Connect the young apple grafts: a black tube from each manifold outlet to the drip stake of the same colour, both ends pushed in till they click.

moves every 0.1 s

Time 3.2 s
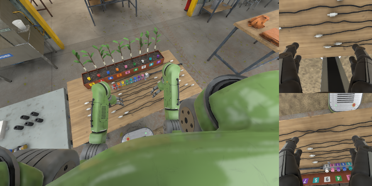C564 R545663333500600500405500470126t518426647i518574647m482574647r482426647e545624260 L451670308500600500596500530126t518574647i518426647m482426647r482574647e451627233 E483563

R500499499 L500500499
E510495
L500499499 E533484
R500500499 E558472
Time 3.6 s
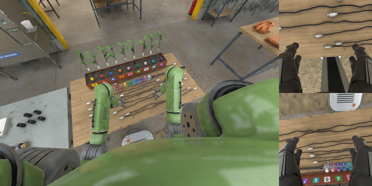C562 R551664330500600500403500477126t518426647i518574647m482574647r482426647e547625257 L456671310500600500597500523126t518574647i518426647m482426647r482574647e451627236 E486561

E569467
E558472
hold
hold
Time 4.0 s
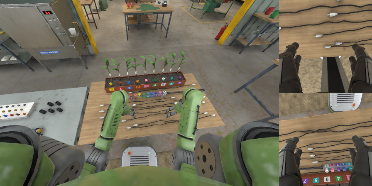C555 R572666314500600500400500499126t518426647i518574647m482574647r482426647e551627244 L475673317500600500600500501126t518574647i518426647m482426647r482574647e453629246 E499555

hold
hold
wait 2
R502499499500499499500 L498499501501500501500
R516497503501496494500e501497502 L486498512504498503500
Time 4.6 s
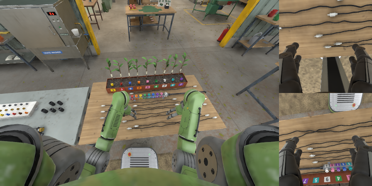C555 R573666313501600500400501500126t518426647i518574647m482574647r482426647e551627244 L476673317500600500600500500126t518574647i518426647m482426647r482574647e453629246 E500555

R533495507502492487500e502497505 L473496524508496507500
R548492512502488481500e503498509 L460492534512495510500
R557488514501486477500 L452489538514495513500
R560482515501485475500 L446485539515494514500
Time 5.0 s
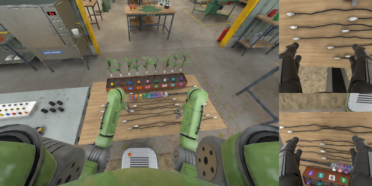C555 R592662318524597503404524485126t518426647i518574647m482574647r482426647e552625247 L460669331487598514599513507126t518574647i518426647m482426647r482574647e453630250 E500555

R560478515500484474500 L444482537515494515500
R559474516499484474500 L443479535515494515500
R557470516498485473500 L443476532515494515500
R555465516497485473500 L442474529515494516500
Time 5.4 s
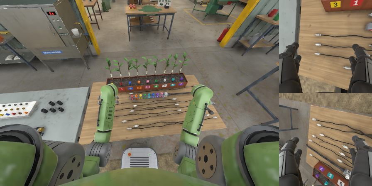C555 R617651325555583511424554464126t518426647i518574647m482574647r482426647e555627252 L437661346466589531594529520126t518574647i518426647m482426647r482574647e453631254 E500555

R552462517496485472500 L442471526514495516500
R549458518495486472500 L442468523514495516500
R546455518494486471500 L442466520514495517500
R542452518493486471500 L442464517513495517500
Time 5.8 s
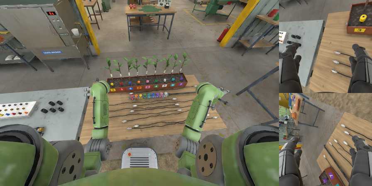C555 R639634333579558519458574447126t518426647i518574647m482574647r482426647e558628257 L412648357445571544584544533126t518574647i518426647m482426647r482574647e451632258 E500555

R538449518492486470500 L443462514513496517500
R534446519491487470500 L444459511512496518500
R530443520491487469500 L445457508512496519500
R525442521490487467500 L446455505512497519500
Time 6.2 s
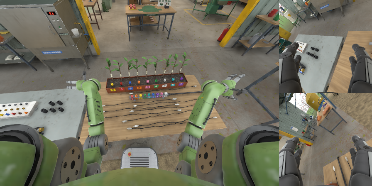C555 R654611342592525530501574433126t518426647i518574647m482574647r482426647e562628262 L388631363428548550569556546126t518574647i518426647m482426647r482574647e448633262 E500555

R519441522488487466500 L447454502511497519500
R513441523487488465500 L449451499510497520500
R508443523486489465500 L450450497509498521500
R501446523486489464500 L452448494509499522500
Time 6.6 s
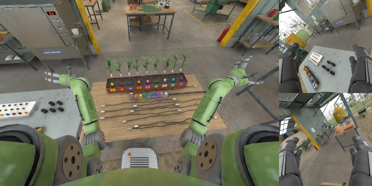C555 R660587352589488544544549425126t518426647i518574647m482574647r482426647e566627266 L367611363417519552550565557126t518574647i518426647m482426647r482574647e444632266 E500555

R494449522486490464500 L454447491508500522500
R487455521485491464500 L457445488507500523500
R482462520484492465500 L459444486506501525500
R477470520484493465500 L462443484504502528500
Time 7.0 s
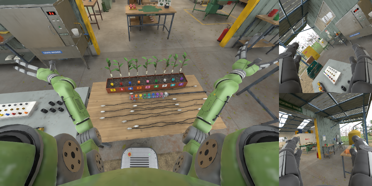C555 R655567362569460560567504426126t518426647i518574647m482574647r482426647e570624267 L348588360416487552528572563126t518574647i518426647m482426647r482574647e437631268 E500555

R475478520484493467500 L467445483501503528500
R479487516486494474500 L480458488498504524500
R484495510490496482500 L492473493497504518500
R488499507492497487500 L499481497496504515500
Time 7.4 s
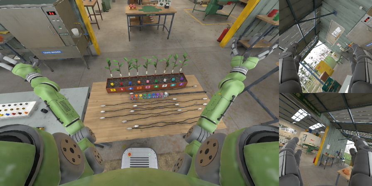C555 R647561369549451573567467433126t518426647i518574647m482574647r482426647e571618267 L340571356426463556508578562126t518574647i518426647m482426647r482574647e431629268 E500555

R490501507492497488500 L501482498496504514500
R490500508492498488500 L500483498496504514500
R488502508491498488500 L502487499494504514500
R487506509490497487500 L506492503491505514500
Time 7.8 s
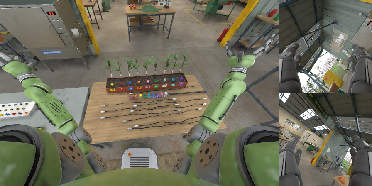C555 R641562373536453580560446441126t518426647i518574647m482574647r482426647e571615266 L340563356440452564493583556126t518574647i518426647m482426647r482574647e430618265 E500555

R487510508489497486500 L510497507488506514500
R487511509488497485500e502498500 L512499509487507514500e499475495
R485518511483496482500e502500501 L515510513482508515500e497483496
R482530513477496478500e503501501 L519525519474510516500e496488497
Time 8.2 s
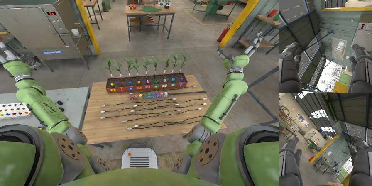C555 R635568378523463590548424456126t518426647i518574647m482574647r482426647e572615267 L346564361456455578479589540126t518574647i518426647m482426647r482574647e430607262 E500555

R484542512473496476500e501502500 L518543520467511514500e497492497
R489550508470497477500e502502500 L513556515463509511500e496497498
R497555500468498479500 L505564505462505508500e496501499
R504559493467499480500 L498566495463502505500e496505500
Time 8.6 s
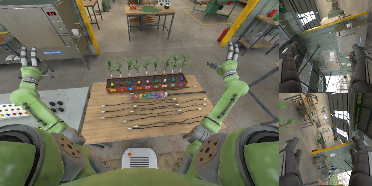C555 R630590382512497599519402495126t518426647i518574647m482574647r482426647e573616266 L352588367472493596466594497126t518574647i518426647m482426647r482574647e429607261 E500555

R510559486466500482500 L492564485464499502500e495508500
R514558480466501484500 L488562476465497500500e495511501
R519554473467502486500e500486498 L484556468467494499500e495510501
R522551466468503488500 L482553462468492499500
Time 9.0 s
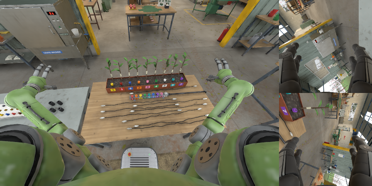C555 R635615374518540590496409541126t518426647i518574647m482574647r482426647e573612265 L347614359468539587466580452126t518574647i518426647m482426647r482574647e427610261 E500555

R523544460469505489500 L482546456470490498500e497500500
R524542455469506490500e502501501 L483543450470488498500e498500500
R524533453470506491500 L483534447472487498500e497499500
R523527453473507492500e502498502 L485528447474487498500e498495500
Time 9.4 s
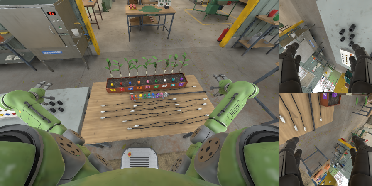C555 R646634356531571563489437577126t518426647i518574647m482574647r482426647e573610264 L339633338458570557478553418126t518574647i518426647m482426647r482574647e427610261 E500555

R519519458477507494500 L488521452478489498500e498499500
R515514464482506496500 L492515460483490499500e498502501
R509507477488504497500 L495508474489493499500e498502501
R504503490
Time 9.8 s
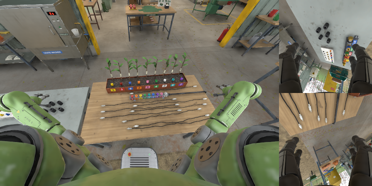C555 R653640340541582540492460591126t518426647i518574647m482574647r482426647e574610264 L335640321453582532491532406126t518574647i518426647m482426647r482574647e426611260 E500555

L500500498
hold
hold
hold
hold
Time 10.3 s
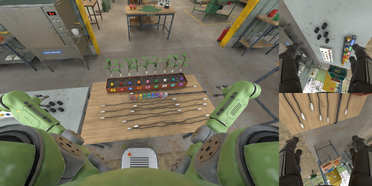C555 R653641340541582539492461592126t518426647i518574647m482574647r482426647e574610264 L335641320453583531492531405126t518574647i518426647m482426647r482574647e426610260 E500555

R500498498 L501498499
hold
hold
R500500499
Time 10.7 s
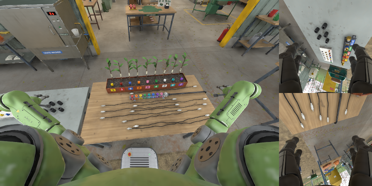C555 R653640340541582539492461592126t518426647i518574647m482574647r482426647e574610264 L335640320453583531492531405126t518574647i518426647m482426647r482574647e426610260 E500555

R500502499 L500502499
R500507499e500506500 L500507499e500508500
R500514499e500513500 L500514498e500516500
R500522499e500519500 L500521499e500521500
